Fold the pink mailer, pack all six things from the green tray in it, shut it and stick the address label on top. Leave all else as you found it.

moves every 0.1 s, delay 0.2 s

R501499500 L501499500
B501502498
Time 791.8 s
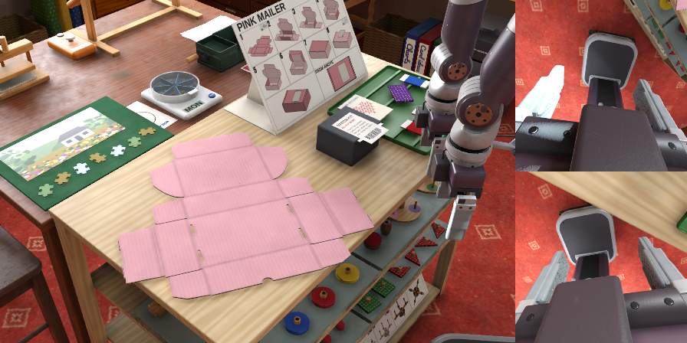C539 R588699499501600500508500600094e599573500 L577680435499600500508500600094e606560424

B503509492
B506518485
B509527477
B513535469
B516543462
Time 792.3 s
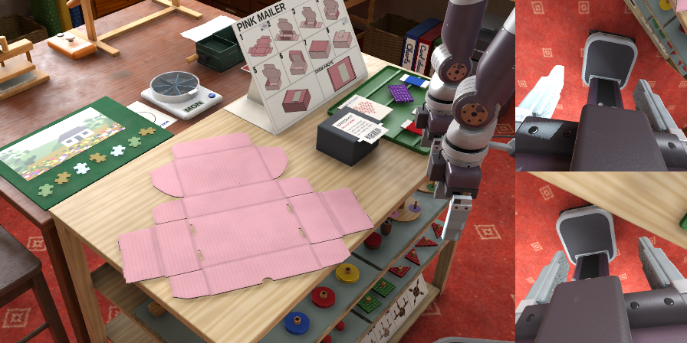C539 R587699496501600500512500599094e598573496 L574680433499600500512500599094e602560420

B519549456
B521555451
B523560447
B525563444
B526565442
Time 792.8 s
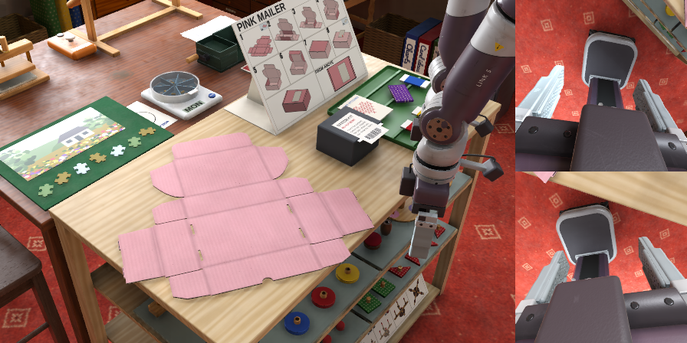C539 R581699483501600500529500596094e592573481 L558680422500600500528500596094e584560405

B526567441
B526566441
B526565442
B525563444
B523559447
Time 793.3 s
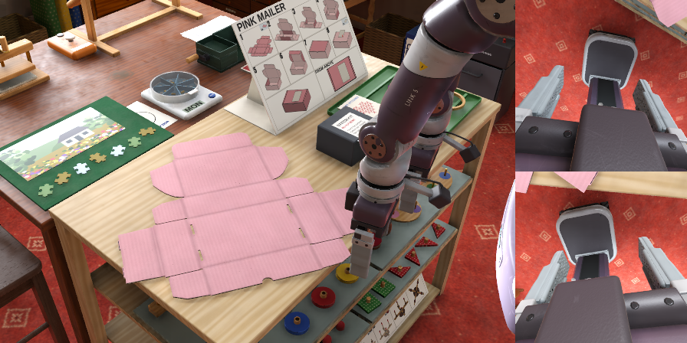C539 R571699467501600500548500588094e581573463 L535680412500600501548500588094e556560391

B521554452
B518548458
B515541464
B512533470
B509525478
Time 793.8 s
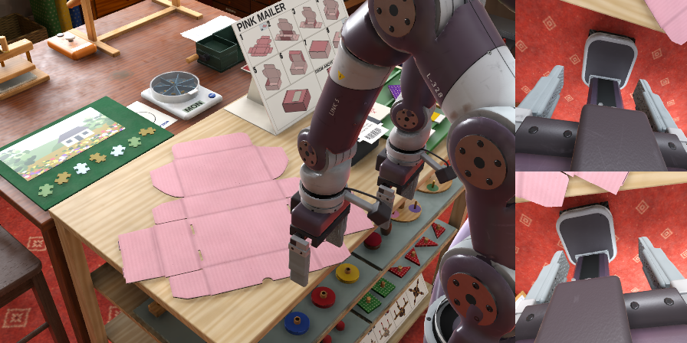C539 R560699456501600500562500578094e570573451 L515680409500600501562499578094e534560384

B506516486
B503507494
hold
hold
hold
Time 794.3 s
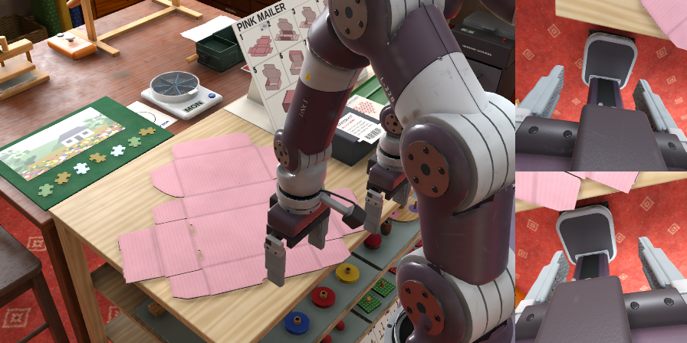C539 R556699454501600500566500575094e566573448 L510680409500600501566500575094e527560383

hold
hold
R500501499 L500501499
R501507499e500508500 L501507499e500508500
R501513499e501514500 L501513499e500515499
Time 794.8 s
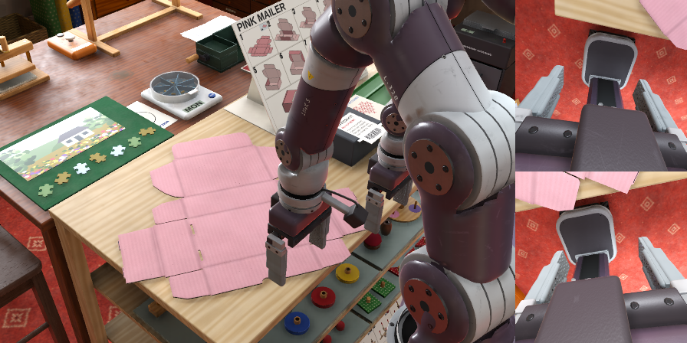C539 R557699454501600500566500575094e566573448 L510680409500600501566500576094e527560383

R501515500e501516499 L501515499e501517499
R501511500e501512500 L501511500e501512500
hold
hold
R500499499
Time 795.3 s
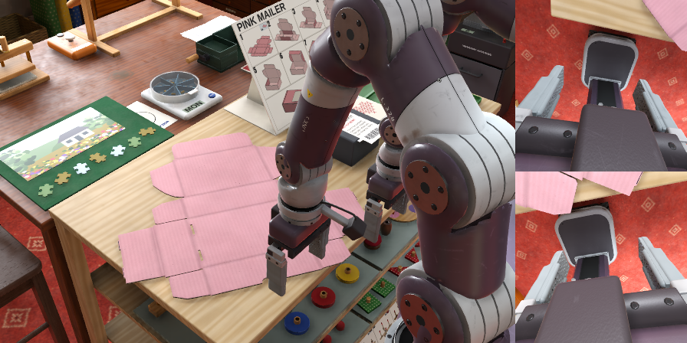C539 R557705454501600500566500575094e567579448 L510686409500600500566500576094e527567383

hold
hold
R485503519500506500500 L481510510500506500500
R470507538500512501500 L463521521501512499500
R462509548499515501500 L453528527501515499500
R461508549499515501500 L453528527500516499500
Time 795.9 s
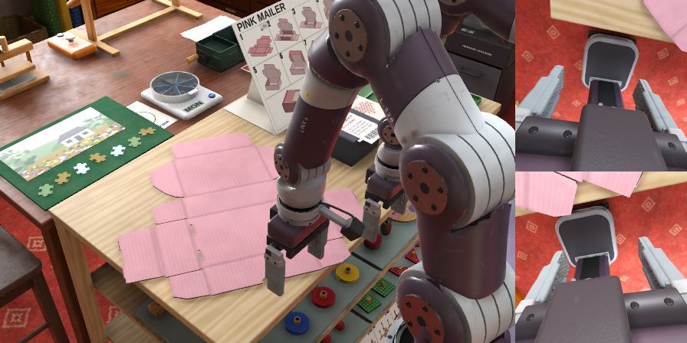C539 R553706459500600500570500571094e565582452 L506689411500600501570499572094e521571387

R462507548500515502500 L454527526501516500500
R463507547501516502500 L455526525501515500500
R464507546501516502500 L455526525501515500500
R463508547501515502500 L454527526502515500500
R462508548500515502500 L453528527502515500500
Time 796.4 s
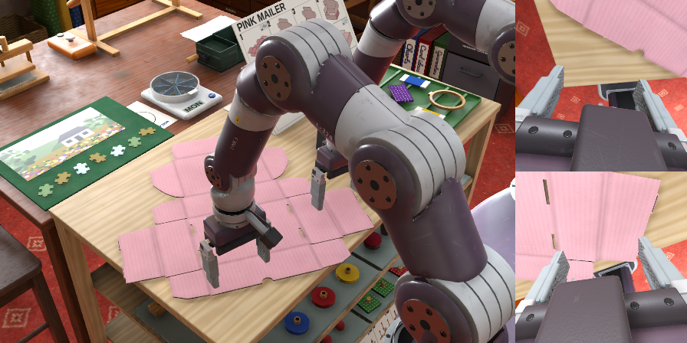C539 R534710482499600498586502552094e561591462 L483702424503600501585497552094e507587396

R465507544500514502500 L456525525501514500500
R478504528501509501500 L473516515501509501500
L491505505
R500498500 L500499499
hold
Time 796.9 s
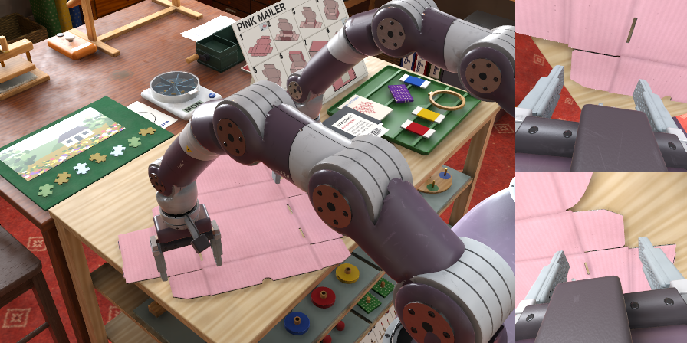C539 R516715504497600498596503529094e556609471 L461715437505600501595495530094e495609401

R500499500500500501500
R500500500
R500505500 L499505501
R500515499 L498515501500501500500
R500521498 L497521501
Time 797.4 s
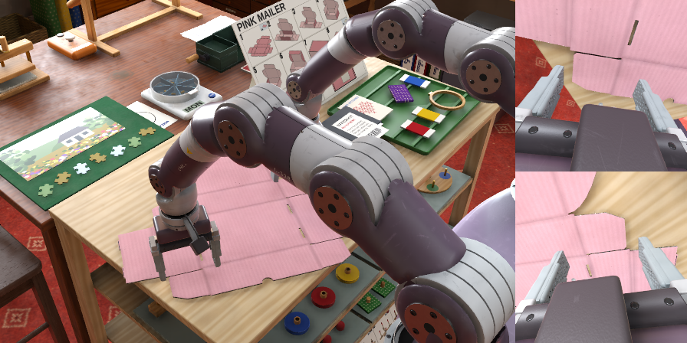C539 R516715504496600498596504529094e556609471 L461715437504600501595496530094e495609401

R499520498 L497520500
R499514499500500501500 L498514500
R501508499 L499508500
R501504500 L500507500
R500504500 L500508499
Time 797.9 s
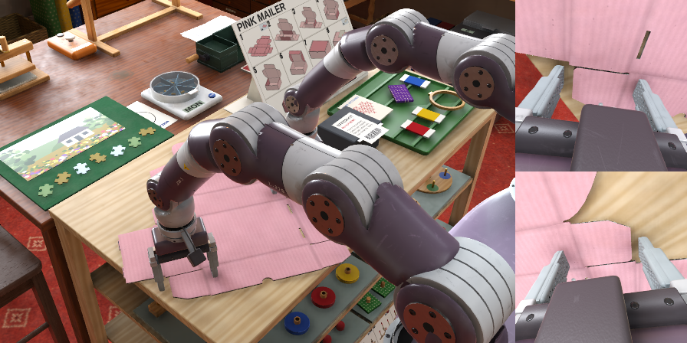C539 R516724504495600498595505529094e554616472 L460723438504600501596496529093e493618402

R499504500 L500509499
hold
hold
R498501500500500501500 L501504500
R498500499 L502499501
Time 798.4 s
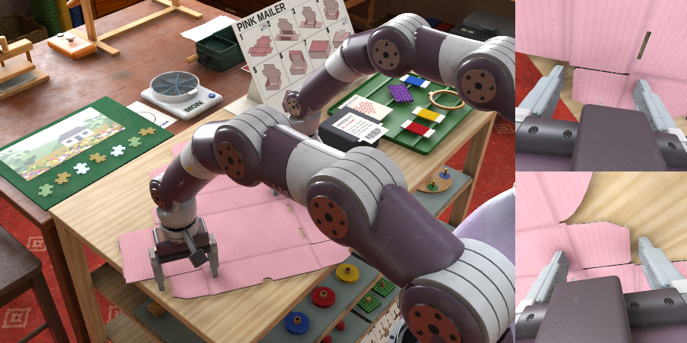C539 R516724504496600499596504529094e554618472 L460723438502600501596497529093e493618403

R495499498 L504498502
R492499496 L507499503
R495499494 L507499504
R498499493 L505499504
hold
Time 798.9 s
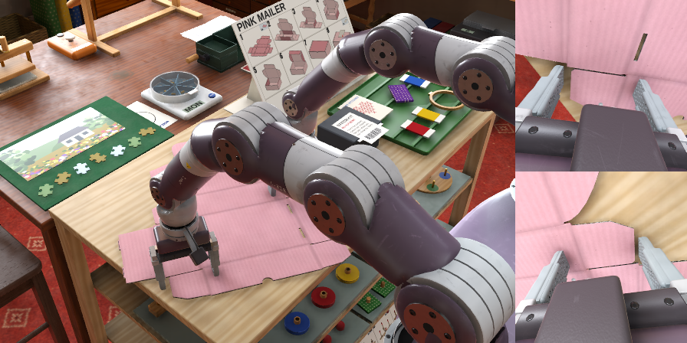C539 R514724503496600499596504529094e553617471 L461723439503600501596497529094e494617403

R499499496
L502499501501501499500
hold
hold
R499499496499497501500 L510499494501498499500
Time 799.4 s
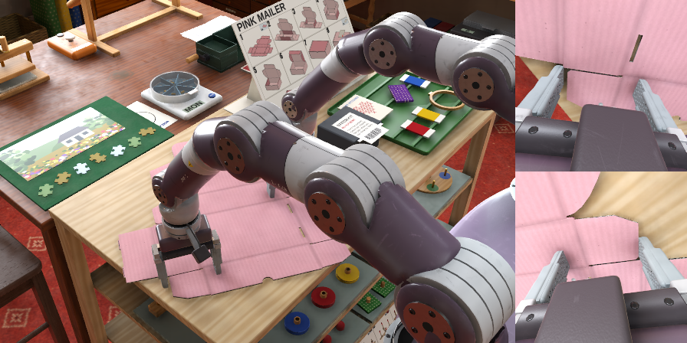C539 R514724502496600499595504530094e553616471 L461723440504600501595496530094e495617404

R499499495499494501500 L517499486501494499500
R498499494500492501500 L523499481500492499500
R498499493500490501500 L526499479500491499500
R498499492499489501500 L529498477501489499500
R497499491499488501500 L531498476501488499500
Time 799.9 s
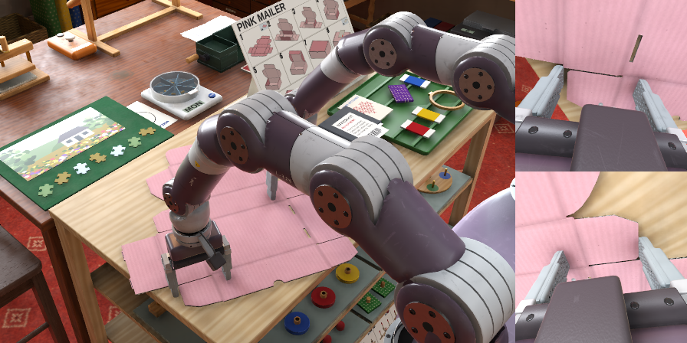C539 R514724501496600499592504539094e553616470 L468723434504600501592496539094e496612402

R497499491500488500500 L531498476500488499500
R497499490500488500500 L531498476500488499500
R497499489499488501500 L532499477500488500500
R497499489499488501500 L531499478500488500500
R498499489500488500500 L530498480500489499500
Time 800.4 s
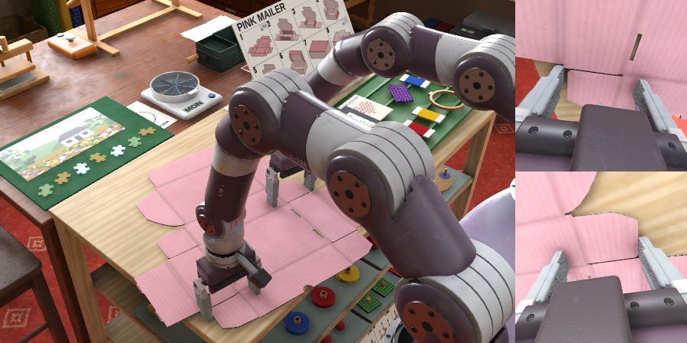C539 R513724497496600498581504558094e552616469 L483723422503600503581496558094e500603400

R498499489500489500500 L528498482500490499500
R497499490500491500500 L525499484500491500500
R498499492500492500500 L520498486500492500500
R499497500 L507491492500495499500
R500495508 L492485501
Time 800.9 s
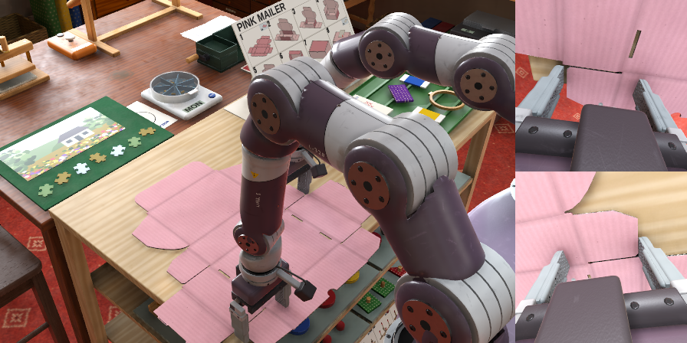C539 R511724492497600497567504574094e550615466 L498723412502600504568496574094e507598398

R499496508 L478488515
R499498504 L469496526
R499499502 L464500532
R499498502 L463500532
L463499531
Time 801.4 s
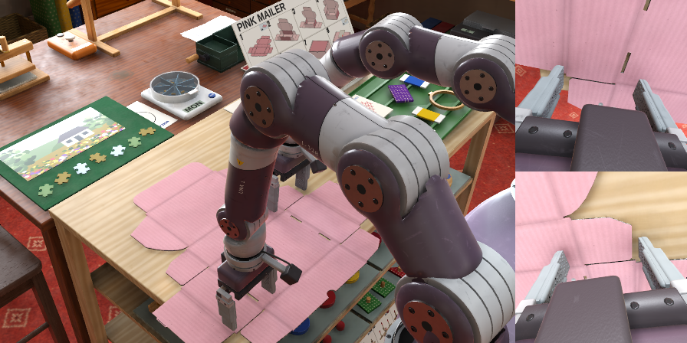C539 R511723495497600497566504575094e551615467 L486719421504600503566495575094e502597399

R500498501 L464499532
R499499501 L464500532
R499499501 L465501531
R500498501 L471504526
R500497501 L480507518
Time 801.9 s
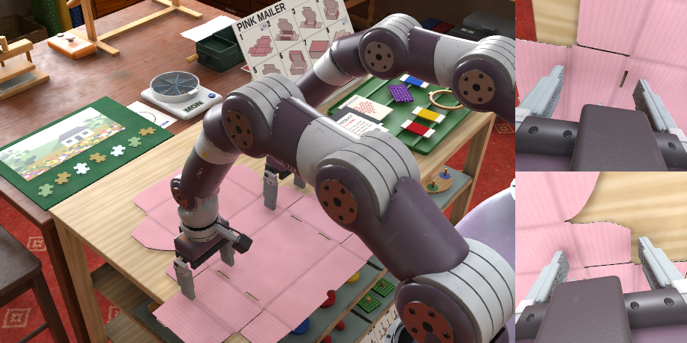C539 R510723496497600497566504575094e550616467 L467719437504600503566496575094e497609403

L490505509
hold
L500499500
hold
hold
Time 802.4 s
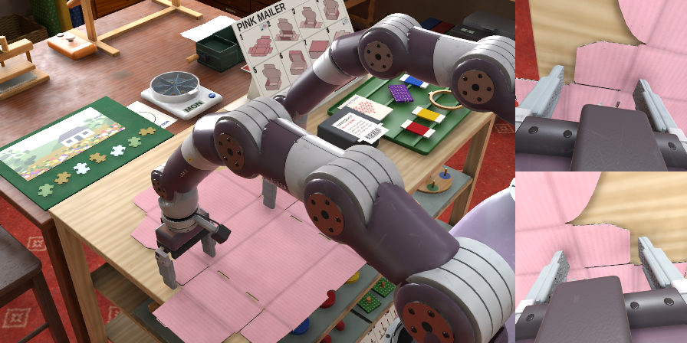C539 R510722496497600497566504575094e551616467 L461721442503600503566496575094e495616404

hold
R501498499
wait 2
R501499499
hold
R501499499
R501501499 L499500502500501500500
R500504500499503500500 L496504508500503500500
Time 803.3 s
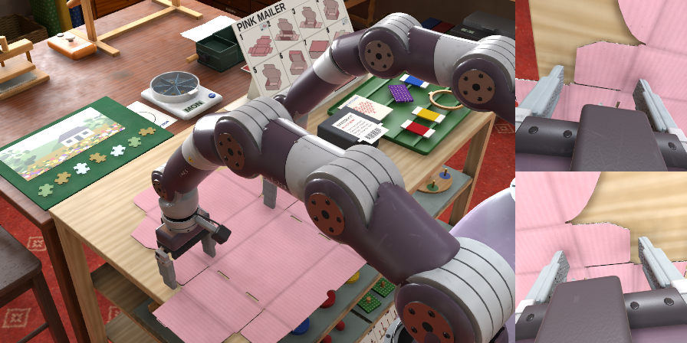C539 R510722496497600497566504575094e551615467 L461721442503600503566495575094e495616404

R498506500 L496505510500503500500
R497504498500502500500 L500503508
R497501496 L503501505
R498500496 L503501502
R499501497 L502501501
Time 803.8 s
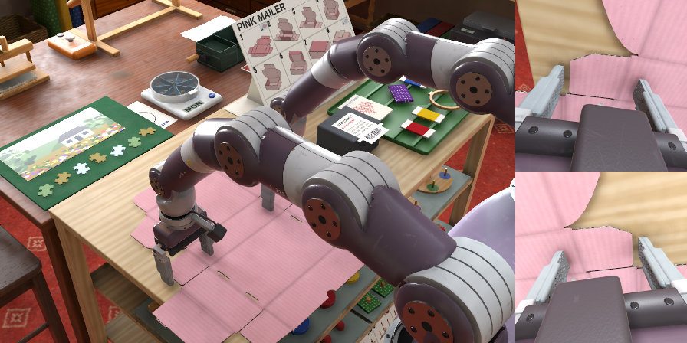C539 R509724496497600496569505572094e550618467 L460723446503600503569496573094e495621405

R498501497 L503501501
R498500497 L504500502
L503500501
hold
R499500498
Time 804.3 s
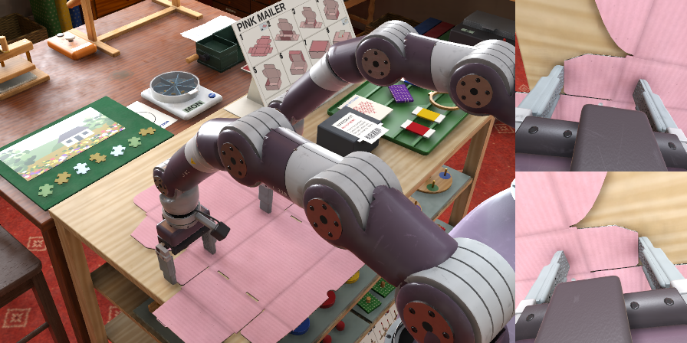C539 R508724495497600497569504573094e549618467 L461723447503600503569496573094e495621406

hold
hold
L503500501
R498500497
hold
hold
L503500502
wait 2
R498496497 L503496502
R498492497 L503492502
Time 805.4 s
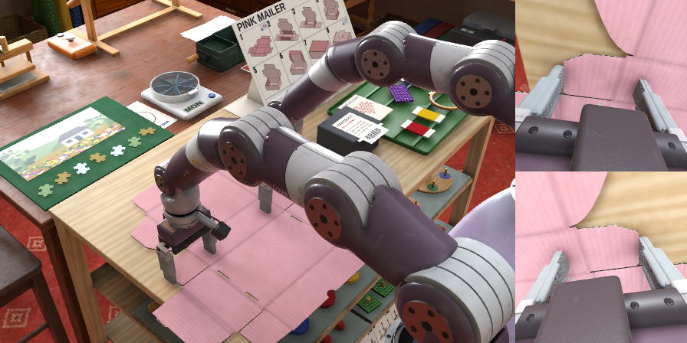C539 R508725495498600497569503572094e549618466 L461723447502600502569497573094e496622406

R498489497 L504488502
R498487496 L505487502
R497487495 L505487503
R496487494 L505488504
R495488494 L506488505
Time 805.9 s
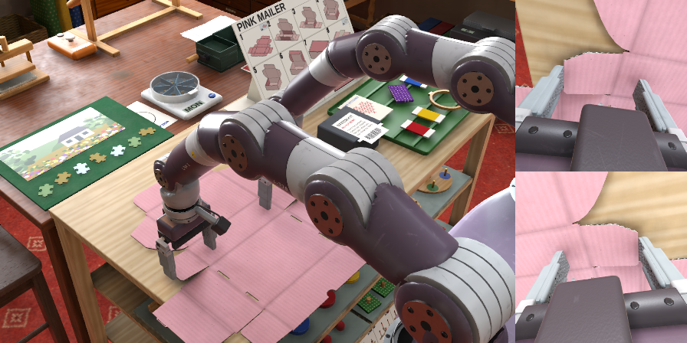C539 R507720494498600497569504572094e549614466 L461718447502600502569497573094e496617406

R496490495 L505490505
R502500501 L499501498
R508512507 L493512492
R508518508 L493517491
R505516504 L496516495
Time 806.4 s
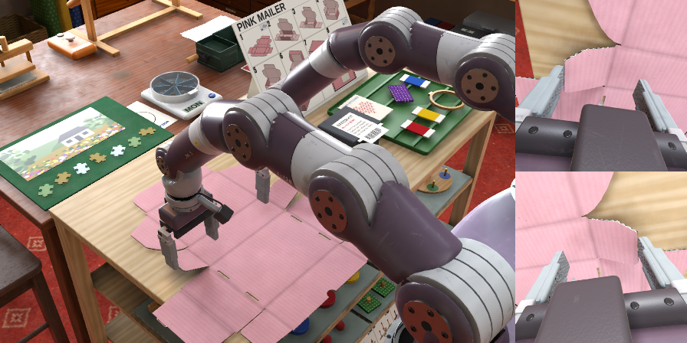C539 R507716494497600497569504572094e550612465 L462715448503600502569497573094e497615406

R503511500 L500511497
R501505499 L502505499
R499502497 L503501501
R497498495499500501500 L504499504501500500500
R496490495496500504500 L505491504504500497500
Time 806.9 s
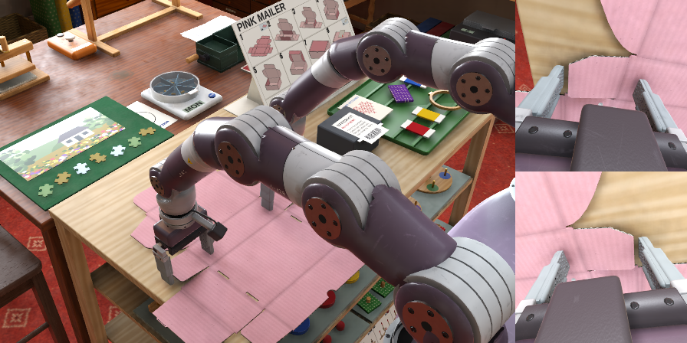C539 R509724496497600496569505572094e550618467 L460722446503600503569495573094e495621406

R497482496493500507500 L505482503508500493500
R497478495490500510500 L505477503510500490500
R497477494488500511500 L506477504511500489500
R495478493489500510500 L507479506511500489500
R493480492490500509500 L507480507510500490500
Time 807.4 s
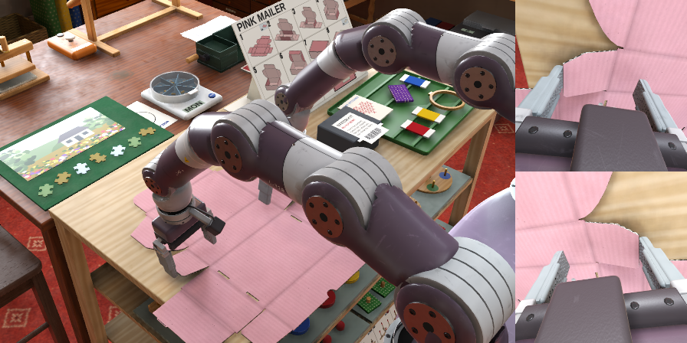C539 R507717493485598485567521571094e554612470 L462715448514598515567480571094e492615402

R492482490493500507500 L509483508507500493500
R492486490496500504500 L510486509504500497500
R494492492 L508492506
hold
hold
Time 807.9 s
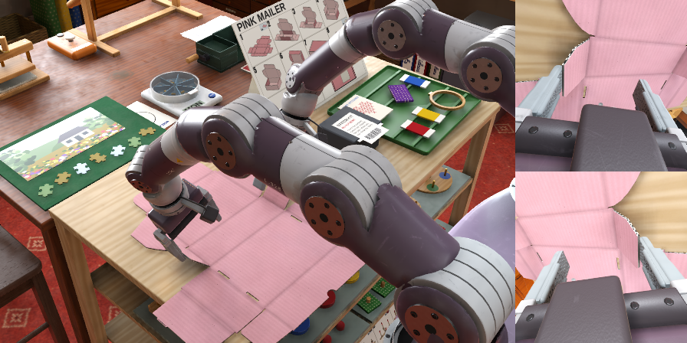C539 R502708489474593473564538567094e556608470 L466707453525593527564463567094e492611400

R501499500
R501499500500500500460 L501499499500500499460
R500501498500500500460 L502500501500500500460
R497504495500500500460 L504503503500500500460
R491508489500500500486 L511508509500500500486
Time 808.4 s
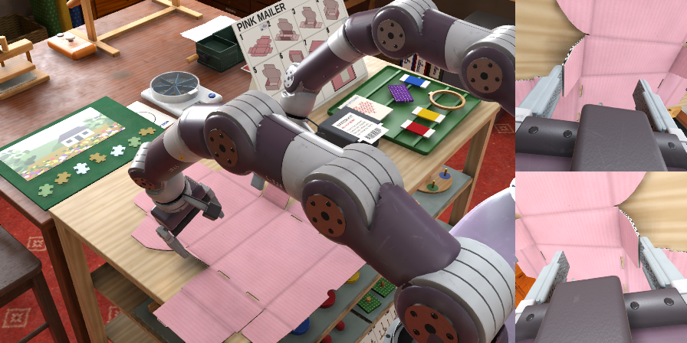C539 R502708489474593472564538567079e556608470 L466707453526593527564462567079e492611400

R484513482 L517513516
R482517480 L519518518
R485521482 L517522516
R490519488 L512520511
R495514493 L507514505
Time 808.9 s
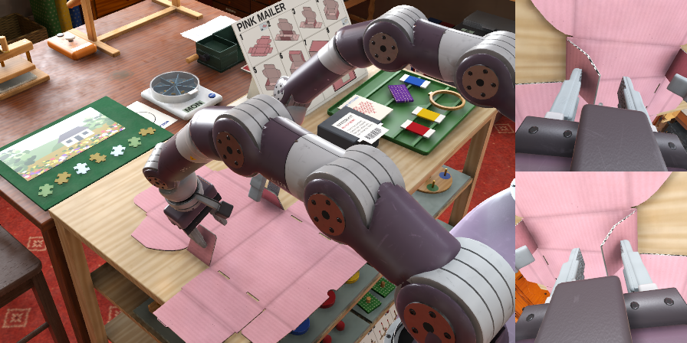C539 R496714483475593472564538567050e551613467 L472712459526593527564463567050e495616404

R498507497 L503506501
L502501500
R506493504 L496493494
R515481513 L487482484
R527477520 L481476473
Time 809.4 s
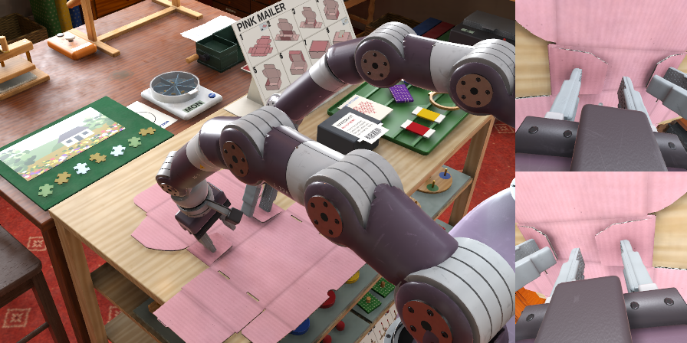C539 R493720480475593473564537567050e549619466 L475718462526593527564463567050e496621407

R536481520 L482480464
R543488511 L492488457
R546495498 L505495454
R548500486 L516500452
R548503479499499499500 L523502452499501499500
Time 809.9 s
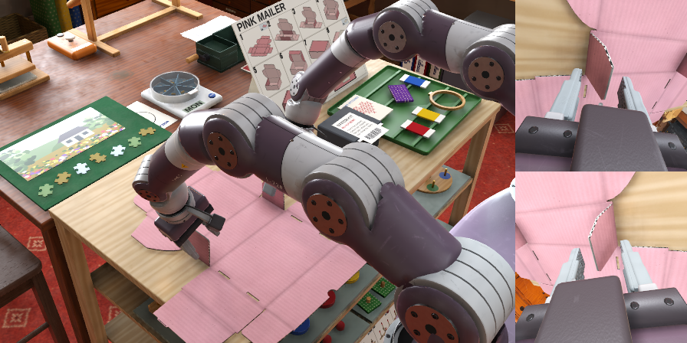C539 R510712488474592473564538567050e560605471 L468710445526593528564462567050e491607396

R547504475498499498500 L527503453498501498500
R547506472497498496500 L530505455496502497500
R546507471497498496500 L531506455496502496500
R546507470496497496500 L532507456496502496500
R546507470496497495500 L532506456496503496500
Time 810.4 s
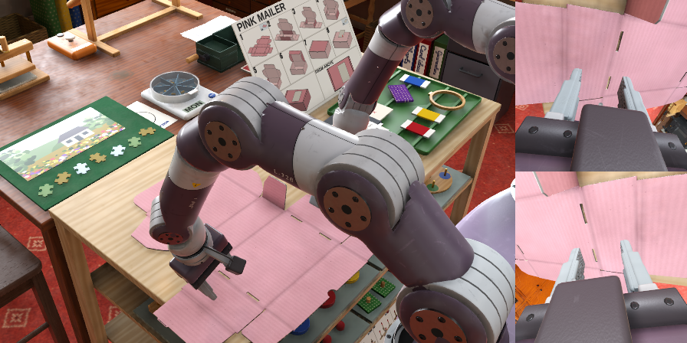C539 R534714476477592470564538567050e569598471 L481712422529593525564462567050e492599387

R546507470496498495500 L532506455495503496500
R534505477497498497500 L524505466496502497500
R517502488 L513502484
L504500496
R501500499500500499500e495499504 Le493500503
